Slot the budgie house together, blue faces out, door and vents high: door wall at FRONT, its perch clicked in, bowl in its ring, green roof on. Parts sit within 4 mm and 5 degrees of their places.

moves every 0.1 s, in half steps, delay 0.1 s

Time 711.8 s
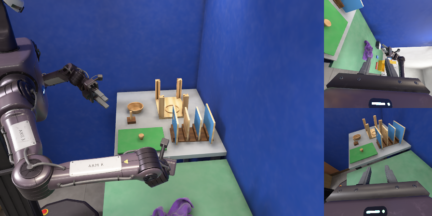C533 R504671428510553584598507484040e422623361 L441652494574529439509406466040e329665568

R494462501e502464502 L496462501e502462500
R494468501e503466503 L497470503e497462497
R497476503e503476505 L497480503e495470495
R497488503e503490503 L496490501e499486496
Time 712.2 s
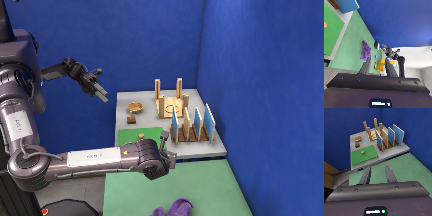C533 R504665428510553584598507484040e422617361 L441646494574529439509406466040e328658568

R496496501
hold
L498496500
hold
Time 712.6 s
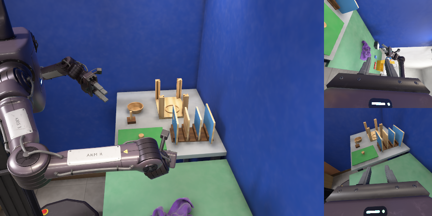C533 R504665428510553584598507484040e422615361 L441646494574529439509406466040e328657568

hold
B504503506
B511508517
B520515532
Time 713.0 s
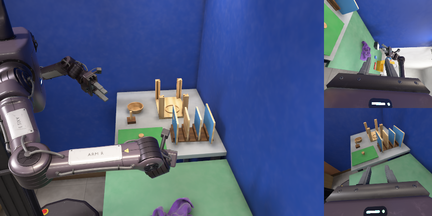C533 R506664432508553584599507486040e426615365 L441645497575529441509407466040e327657569

B527522545
B534529556
B539533563
B542535568
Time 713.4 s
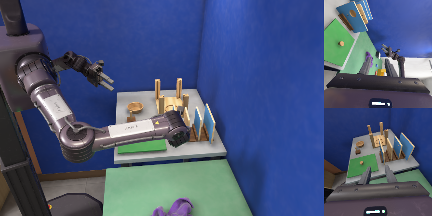C533 R519665477494553584600507502040e451615396 L445645530584529454515406468040e319656581

B543536571
L493496495 B541536570
B539534566
B535530560
